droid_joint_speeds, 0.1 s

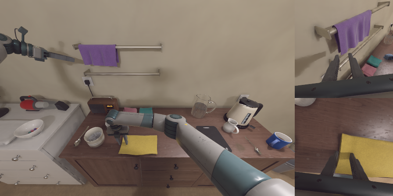R joints 67 -10 -88 72 66 -94 82, 536 175 132, 0 -9 -100, 0 -100 9, 38. L joints 98 55 -69 48 123 -71 -51, 816 503 636, 66 -62 -42, -68 -73 0, 30. Torso joints 750. Base. Head 0 35. Camera 145 4 800, 82 0 -58, 0 -100 0

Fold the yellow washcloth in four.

[-0.01, 0.00, -0.01, -0.01, -0.01, 0.01, -0.01, 0.70, 0.00, 0.00, 0.00, 0.00, 0.00, 0.00, 0.00, 0.76, 0.000, 0.000, 0.000, 0.00, 0.00, 0.00]
